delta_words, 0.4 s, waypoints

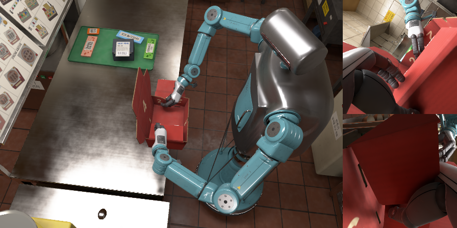R 18 1231 857, -71 71 -7, -8 -18 -98, 0, tips 15 40 124, 21 52 125, 4 53 125. L -11 1178 637, -22 85 48, -5 48 -87, 51, tips 15 -12 125, 21 -79 125, 4 -78 125. Base. Camera 2115, 4 84 54, 100 -4 0

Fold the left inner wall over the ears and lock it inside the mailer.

R right 5 down 17 away 1 tipright 1t502516494i499490496m500495498 L down 1 tipaway 0 close 2t500499500i500501499m500500500 B500500500
